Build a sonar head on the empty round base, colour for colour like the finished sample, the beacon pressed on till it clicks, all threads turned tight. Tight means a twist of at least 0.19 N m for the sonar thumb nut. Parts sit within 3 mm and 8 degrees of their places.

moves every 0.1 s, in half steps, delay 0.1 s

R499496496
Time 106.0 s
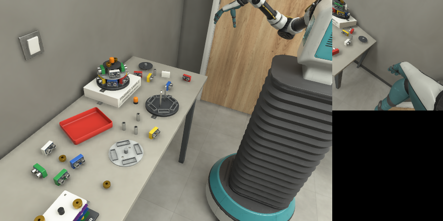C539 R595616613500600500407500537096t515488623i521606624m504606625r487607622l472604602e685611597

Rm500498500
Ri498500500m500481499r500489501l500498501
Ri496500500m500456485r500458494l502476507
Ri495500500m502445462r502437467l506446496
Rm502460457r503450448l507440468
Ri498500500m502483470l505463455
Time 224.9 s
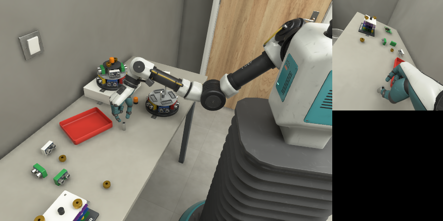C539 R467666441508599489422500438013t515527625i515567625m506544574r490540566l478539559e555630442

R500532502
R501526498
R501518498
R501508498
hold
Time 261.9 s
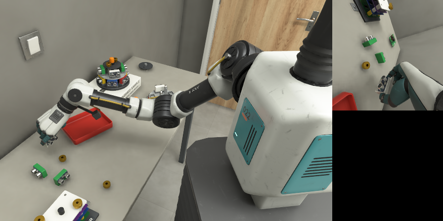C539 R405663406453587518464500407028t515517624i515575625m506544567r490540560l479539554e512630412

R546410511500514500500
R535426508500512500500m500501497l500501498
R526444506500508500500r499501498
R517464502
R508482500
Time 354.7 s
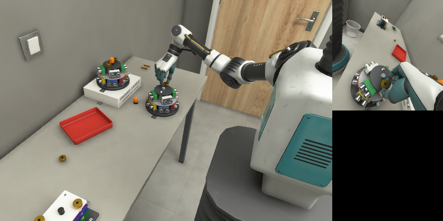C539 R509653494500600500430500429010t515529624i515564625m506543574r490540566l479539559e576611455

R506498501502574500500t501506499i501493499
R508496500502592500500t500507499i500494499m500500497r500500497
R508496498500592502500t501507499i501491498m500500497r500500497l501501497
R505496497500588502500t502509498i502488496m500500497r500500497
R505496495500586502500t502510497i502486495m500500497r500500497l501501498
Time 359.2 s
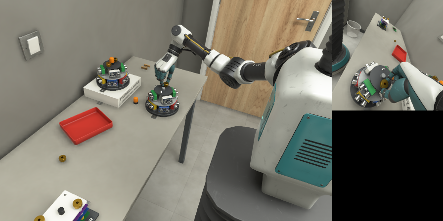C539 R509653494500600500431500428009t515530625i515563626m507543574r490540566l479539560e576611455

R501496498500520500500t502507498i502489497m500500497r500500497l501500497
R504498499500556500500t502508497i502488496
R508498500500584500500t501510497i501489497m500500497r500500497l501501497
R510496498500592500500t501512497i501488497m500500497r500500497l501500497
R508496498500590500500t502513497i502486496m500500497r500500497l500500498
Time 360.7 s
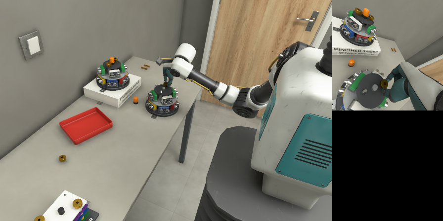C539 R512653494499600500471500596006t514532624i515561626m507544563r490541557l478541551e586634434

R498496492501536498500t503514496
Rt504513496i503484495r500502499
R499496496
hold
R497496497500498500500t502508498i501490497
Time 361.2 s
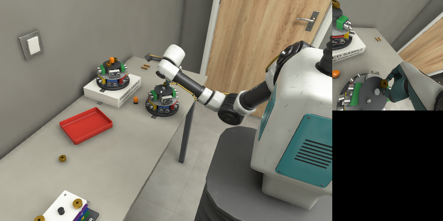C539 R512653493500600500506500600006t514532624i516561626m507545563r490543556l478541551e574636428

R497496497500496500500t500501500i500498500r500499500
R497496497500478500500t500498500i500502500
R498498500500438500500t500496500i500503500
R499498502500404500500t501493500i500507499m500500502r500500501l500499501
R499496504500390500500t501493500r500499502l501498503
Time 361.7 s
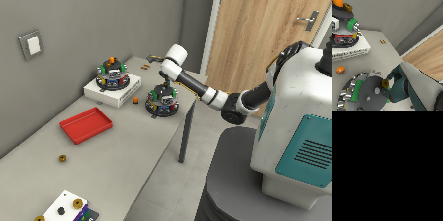C539 R512653493500600500486500599010t514529624i515565626m507545563r490542556l478541551e580636431

R499494502498386500500t501497500m500498507r500499506l501498505
R498494499498392500500i499500500m499498508r500499504l500499504
R496494499499396502500m499499507
R494496499500404502500t500501500i500499500m500500502r500500502l500500502
R494496501500412502500m500501502l501499502
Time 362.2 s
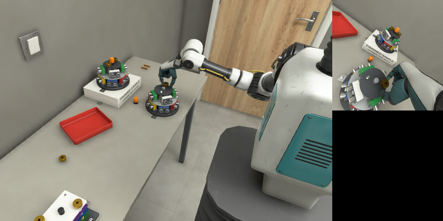C539 R511653494501600500410501544017t515524624i515570626m506542571r490541561l478539556e604619450

R494496501500416500500r500500502l501500502
R496494501498416500500r500500502l501500502
R495496497498412500500m500501502r500500502
R495496495500408500500r500500502l500500501
R495496495500400502500m500500501
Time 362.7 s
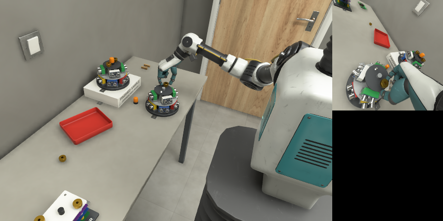C539 R510653495501600500405501470017t515525624i515569626m506543573r490541565l479539559e594613455

R496494493500422502500r500499501
R498496492500460500500
hold
hold
hold
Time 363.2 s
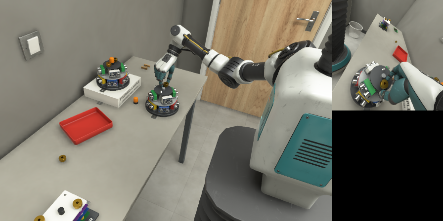C539 R509653494500600500433500426017t515525624i515569626m506543574r490540566l479539559e574611454

hold
Rt500501500i500498500
R499496496500502500500t500505500i500494500
R501494498500504500500
R503494497500506500500t500505500i500494500
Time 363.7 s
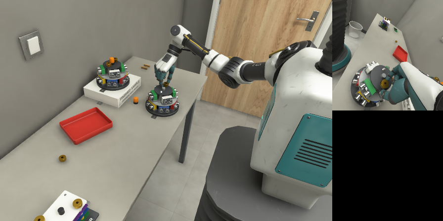C539 R509653494500600500432500426014t515526624i515567626m506543574r490540566l479539559e574611454

R503496497500506500500t500504500i500495500
R501498498500506500500t500500499i500498500
R501496498500512500500t501505499i501493498m500500499r500500499
R504498499502544500500t502511497i502488496m500500497r500500497l500501498
R506498501502580500500t502516495i503485494l501500497
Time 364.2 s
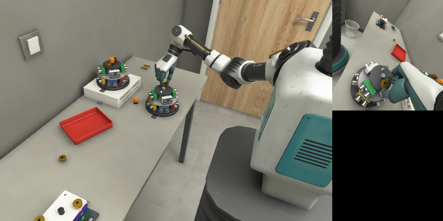C539 R509653494500600500428500431008t515530624i515562626m506543574r490540566l479539559e577612455

R508496500500592500500t502516495i503484494m500500497r500500497l501501497
R508496498500590502500m500500497r500500497l501501497
R507496496500586502500i502483494m500500497r500500497
R505496495500586502500m500500497r500500497l500500498
R504496493500586502500t503514496m500500497r500500497l500500498
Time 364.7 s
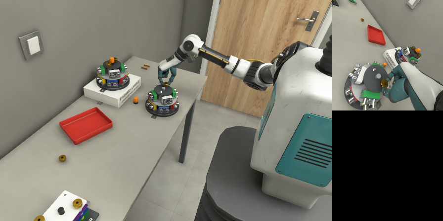C539 R510653495501600500400501498005t514532624i516562625m507544569r490540561l479540555e601613454

R504496493500592500500
R504496493500600500500m500500497r500501498l500501498
R504496493502606500500
R502496491502610500500
R502496491500614500500m500501498r499501499l500501499
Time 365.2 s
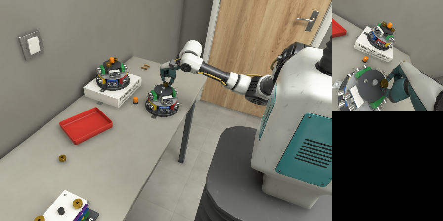C539 R512653494500600500439500579006t514532624i515562625m507544565r491541557l479541552e594631439

R500496490500614498500
R498496490501590498500
R498494492501546498500t504515495r500501499
hold
R499496496500502500500
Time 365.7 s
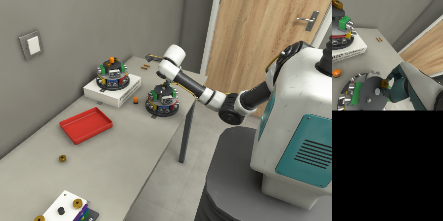C539 R512653493500600500505500600006t514532624i515562625m507545563r490542556l478542551e574636428

hold
hold
R497496497500496500500t503511497i502488496r500501500
R497496497500488500500t501504499i501496499
R498496500500450500500t500499500i500501500r500499500
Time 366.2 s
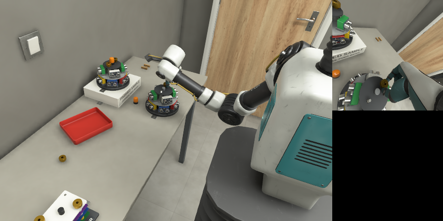C539 R512653493500600500505500600006t515532624i515562625m507545563r490542556l478542551e574636428

R497496503500412500500t500497500i500503500r500499500
R499496504500390500500t500495500i500504500
R499496502500388500500t500495500i500505500m500498503r500500503l501498502
R496496501500390500500t500495500m500499508r500499504l501497503
R496494499498394500500t501498500m500498507r500499507l500498505
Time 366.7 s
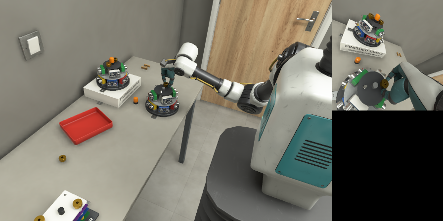C539 R512653494501600500437500578014t514527624i515567625m507544564r490542557l478541552e596629441

R496494499499402502500m500500506
R494494501499410502500m500500502r500500504l500500502
R494496501500414502500i500499500m500500502l501500502
R494496499500414500500m499500502r500500502
R496496499500414500500l500500502
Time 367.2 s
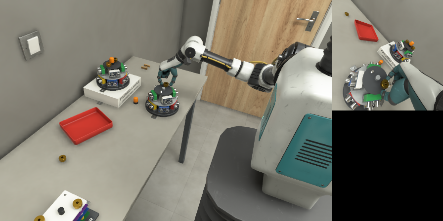C539 R511653495501600500400501503017t515525624i515569626m507543572r490541564l479539557e602614454

R495496497500408500500m500501501l500500502
R495496495500402500500m500501501
R494496493498414500500
R496494493498448500500
hold
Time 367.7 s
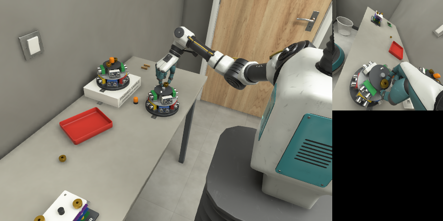C539 R509653494500600500427500432017t515525624i515569626m506543574r490541566l479539559e577612455

R505496497502498500500
hold
Rt500502500i500496500
Rt500509500i500495500
R499496496500504500500i500494500
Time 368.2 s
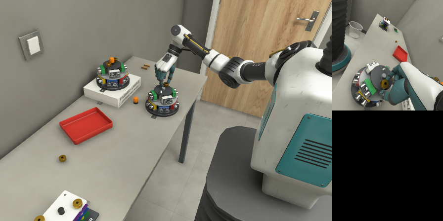C539 R509653494500600500433500426016t515525624i515568626m506543574r490541566l479539559e574611454

R501496498500506500500t500503500i500494500
R501496498500506500500i500497499
R501496496500506500500t501506498i501493497m500500499r500500499l500500499
R501496498500508500500t501512497i502488496m500500497r500500497l501500497
R504498499502538500500t501514496i502488496
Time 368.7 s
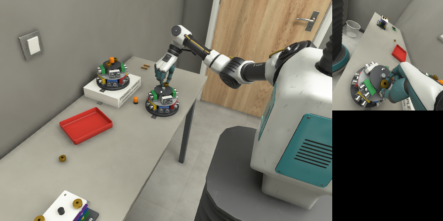C539 R509653494500600500430500429009t515530624i515562625m506544574r490541566l479539559e576611454

R506496501502574500500t502514496i502487496m500500497r500500497l501501497
R510496500500590500500m500500497r500500497l501500497
R508496498500590502500t502515495i502485495m500500497l500500498
R505496497500588502500i503484494m500500497r500500497l500500498
R505496495500586502500m500500497l500500498
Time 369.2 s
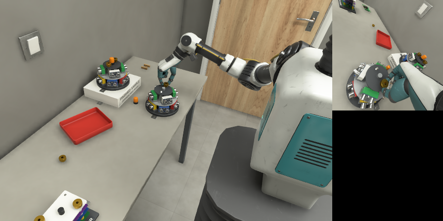C539 R510653495501600500401501487006t514532624i515562625m506544569r491540561l479539554e600613455

R505496495500588500500t503514496m500500497r499501497l500501498
R504496493500590500500
R504496493500598500500m500500497l500501499
R504496493502604500500r500501498l500501499
R504496491502612500500
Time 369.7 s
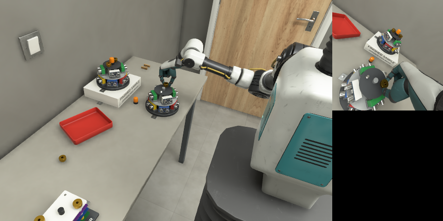C539 R511653495500600499417500555006t514532624i516562625m506544565r490541557l479540552e603621448

R502496491502614500500t504514496i502484495m500501499r500501499l500501499
R500496492500614498500
R500496490500598498500
R498496492501556498500
hold
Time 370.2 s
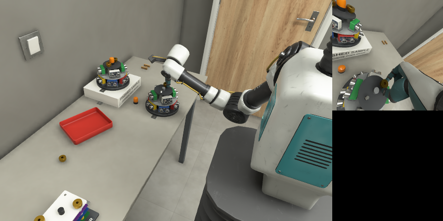C539 R512653493499600499497501600007t514532624i516562625m506545563r490542556l478542551e577636429

hold
R499496496500498500500t504513496i501486495r500501500
R497496497500488500500t502505499i501494499
R498496500500450498500t500499500i501501500r500499500
R499496502500412498500t499497500i500503500r500499500
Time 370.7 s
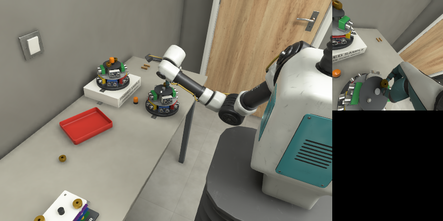C539 R512653493500600500502500600007t515532624i515562625m506545563r490543556l478542551e575636428

R499496502500390500500t499496500i500504500
R499496502498386500500t500495500i500505500m500499504r500500503l500499503
R496496501498390500500i500504500m500499506r500499504
R496496501499396502500t501498500i500502500m500500506r500497504l501498506
R496496499500404502500m500500506r500499506
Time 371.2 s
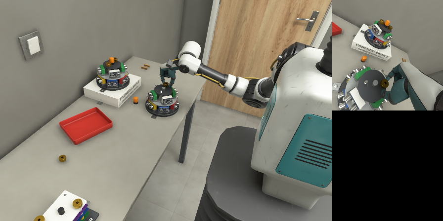C539 R512653494501600500423501564016t514526624i516569626m506544566r490541559l478541553e600624445

R494494501500410502500m500500502l500500503
R494496501500414500500m500500502l500500502
R496496501498414500500m500500502r500500502l500500502
R496496499498412500500
R495496497500410500500m500500502
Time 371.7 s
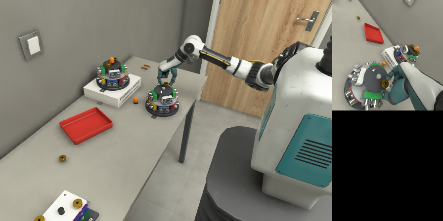C539 R511653495501600500401501489017t515525624i516569626m507544572r490540565l478540559e599613455

R495496495500402500500m500500502
R496496493500412502500
R496494491500448502500
hold
R503496497500498498500
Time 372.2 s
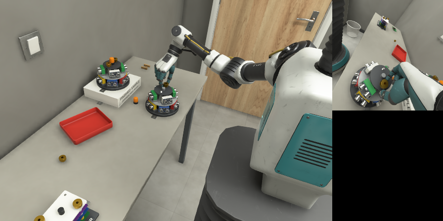C539 R509653494499600500432499427017t515525624i516569626m507544574r490540566l478540559e575611454

hold
hold
R501496498502502500500t500503500i499496500
R501496498502504500500t500504500i499495500
R501496498500506500500t500504500i500494500
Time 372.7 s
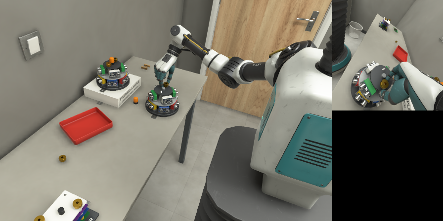C539 R509653494500600500432500426014t515526624i515567626m507544574r490540566l478540559e574611454

R501496498500506500500t500504500i500494500
R503496497500506500500t500504500i500495500
R503496497500512500500t500499500i500498499
R504498499502546500500t501504499i501492498m500500499
R506498501502580500500t502510497i502487496m500500497r500500497l501500498
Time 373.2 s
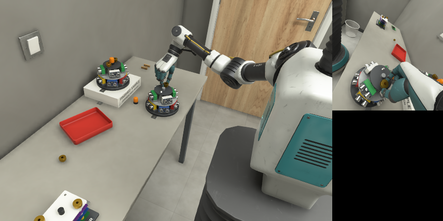C539 R509653494500600500428500431009t514529624i515563626m507544574r490540566l478540559e577612455

R508496500500594502500t502517495i503482494
R508496498500590502500m500500497r500500497l501500497
R507496496500588502500m500500497r500500497
R505496495500586502500t502513496m500500497r500500497l500500498
R504496493500586500500t503513496m500500497r500500497l500500498
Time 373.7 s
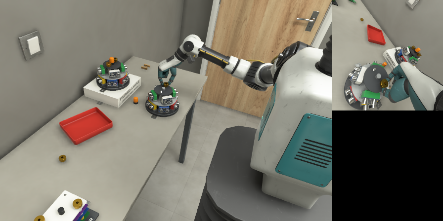C539 R510653495501600500400501498006t514532624i515562626m507544570r490540562l479540556e601613454

R504496493500590500500m500500497r500500497l500500498
R504496493500598500500
R504496491500608500500m500500497r500501498l500501498
R504496491502612500500
R502496489502612500500m500500497l500501498
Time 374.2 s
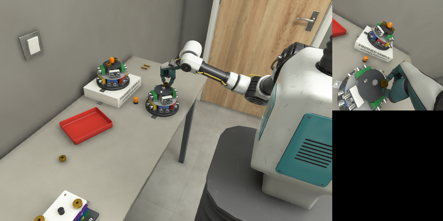C539 R512653495500600499432501573006t515532624i515562626m507544566r490540558l479540553e599627443

R500496490500614500500m500501498r499501499
R498496490500590500500
R498496492501546498500
R499496494501514498500r500501499l500501499
hold
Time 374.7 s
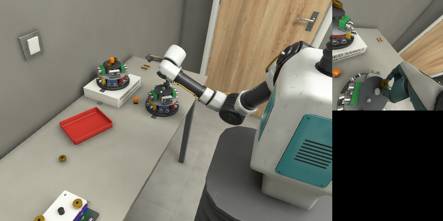C539 R512653493500600500504500600007t514532624i515561626m507545563r490541557l478541551e575636428

hold
R497496497500496500500t502511497i502487496r500501500
R497496497500488500500t501504499i501495499
R498496499498450500500t500499500i500501500r500499500
R497496503498412500500t500497500i500503500r500499500
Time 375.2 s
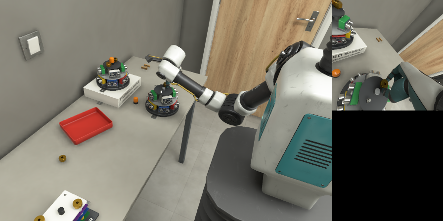C539 R512653493500600500499500600008t515531624i515563626m507545563r490542556l478542551e578636430

R497496505500390500500t500495500i500504499
R499496502500386500500t500493500i500506499m500498503r500499504l500499501
R498496500500388500500t500494500m500499503l501498505
R496494499499394502500t501498500i500502500m499498508r500499507l500498504
R494494499499402502500m499499507l501499506
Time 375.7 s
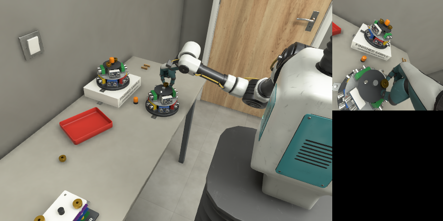C539 R512654494501600500424501564018t514524624i515569625m507544565r490541559l478541552e600625445

R494494499500410502500t500502500m500500506r500500504
R494496501500414502500m500501503r500500502l501500504
R496496501498414500500r500500502l500500502
R496496499498416500500m500501501
R495496497500410500500
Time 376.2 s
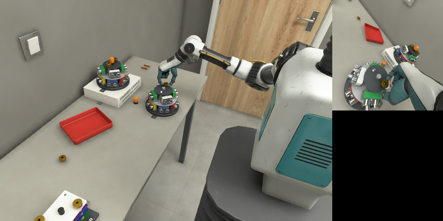C539 R511654495501600500401501489016t515525624i515569625m506543573r490540565l479539559e599613455

R495496495500402500500m500500501
R494496493500412500500
R496494491500448500500
R501496494500482500500
hold
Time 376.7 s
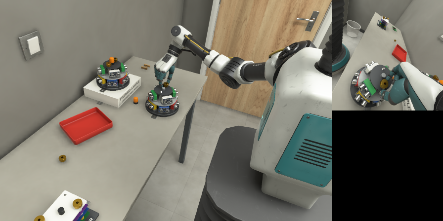C539 R509653494500600500432500427016t515525624i515569625m506543574r490540566l479539559e574611454

hold
hold
hold
R500496498502502500500t500508500i500491500
R501496498502504500500t500502500i500497500
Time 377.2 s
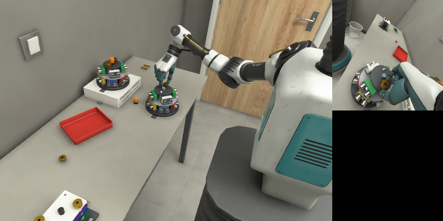C539 R509653494500600500433500426016t515525624i515569625m506543574r490540566l479539559e574611454

R503496497500506500500t501508498i501492498m500500498r500500498l500500498
R503496497500506500500t500499500i500498500m500501500r499500500l500499500
R501496498500506500500t501505499i501493499m500500499r500500499
R501496498500512500500t501510498i501488497m500500497r500501498l501501498
R504496499500544500500t502514496i502486495r500500497l501501497
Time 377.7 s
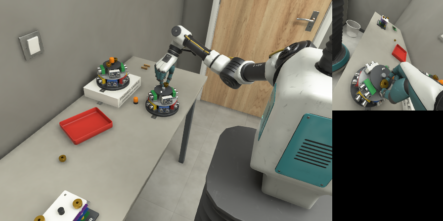C539 R509653494500600500430500429009t515530624i516563625m506544573r490540565l478539559e576612454

R508496500502580500500m500500497r500500497
R510496500502594500500t502515495i502486495m500500497r500500497l500500498
R508496498500592502500i503484495m500500497r500500497l500500498
R505496497500588502500t502514496m500500497l500500498
R505496495500586502500m500500497r500501497l500501498
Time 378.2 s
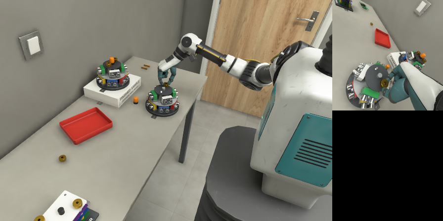C539 R510654495501600500401501483006t515532623i515562625m507544568r490540561l479540555e597613455

R504496493500584502500
R504496493500592500500i502483494m500500497r500501498l500501498
R504496493500600500500
R504496491500606500500t504513496m500501498r500501498l500501498
R502496491502612500500
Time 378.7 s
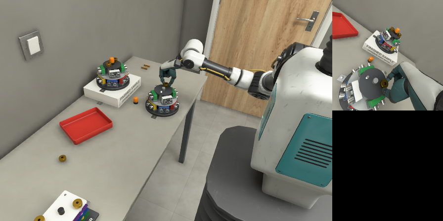C539 R511653495500600500419500558006t514532623i515562625m507544564r490541557l478541552e603622447

R502496491502614500500
R500496490500616498500
R498496490500590498500
R498496492501546498500
hold
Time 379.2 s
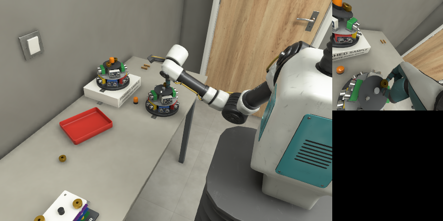C539 R512653493499600500499500600006t514532623i515562625m507545563r490542556l478542551e576636429

R499496496
hold
Rt502511497i502488496r500501500
R497496497500498500500t501504499i501496499
R497496497500494500500t500499500i500501500r500499500
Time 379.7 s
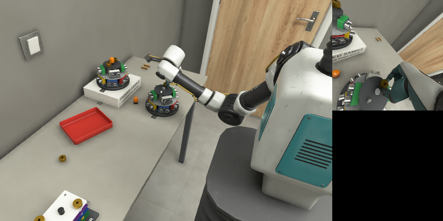C539 R512654493500600500505500600007t514532624i515562625m507545563r490542556l478542551e574636428

R499496496500492500500t500497500i500503500r500499500
R499496496498486500500t501495500i500504500
R498498499498452500500t501492501i500508500m500498503r500500503l500498504
R494498499500414500500i500507500m500498507r500499504l500499503
R496498499502394500500i500504500m500498507r500499507l501498506
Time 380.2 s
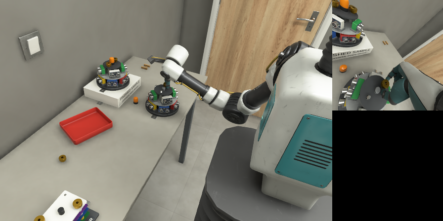C539 R511654493500600500480500598017t515525624i515570625m507543565r490541558l478541553e579636430

R495498497500390500500m500500506l500500503
R497498497500388500500m499501505r500500502l500500503
R497496497498394500500r500500502l500500502
R499496496499402502500i500499500
R500496498499408502500i500499500r499500502
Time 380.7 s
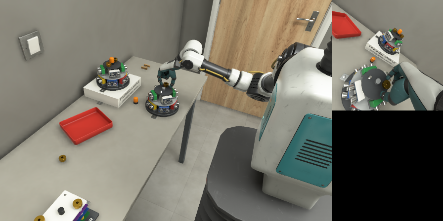C539 R511654493501600500409501540021t515522625i515572625m506543574r491540564l478540558e602622448

R500496498500412502500r499500502l501500501
R500496500500414500500
R500496500500416500500r500500501l500499501
R499496496498438500500
hold
